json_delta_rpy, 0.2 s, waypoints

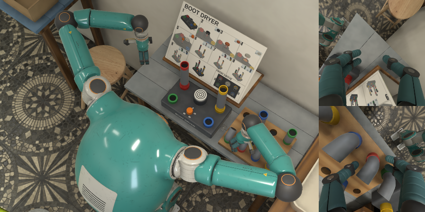R 354 -308 69, 0 0 -100, -79 61 0, 61, tips 0 -39 146, 12 39 146, -12 38 146. L 412 288 152, 0 -1 -100, 76 65 -1, 50, tips 0 34 145, 12 -33 146, -12 -33 147. Base. Camera -292 -485 1701, 31 32 -89, 63 -77 -6

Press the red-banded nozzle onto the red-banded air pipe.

{"right": {"position": {"x": -0.8, "y": 3.0, "z": -19.8}, "rotation": {"roll": 0.0, "pitch": -0.1, "yaw": 0.0}, "grip": 0.30, "thumb": {"thumb_x": 0.0, "thumb_y": 12.2, "thumb_z": 0.0}, "index": {"index_x": 0.0, "index_y": -12.2, "index_z": 0.0}, "middle": {"middle_x": 0.0, "middle_y": -11.9, "middle_z": 0.0}}, "left": {"position": {"x": -0.1, "y": 0.1, "z": 0.4}, "grip": 0.40, "thumb": {"thumb_x": 0.0, "thumb_y": 0.6, "thumb_z": 0.2}, "index": {"index_x": 0.0, "index_y": -0.5, "index_z": 0.0}, "middle": {"middle_x": 0.0, "middle_y": 0.1, "middle_z": 0.0}}, "base": {"forward": 0.0, "left": -0.1, "turn_left": 0.0}}
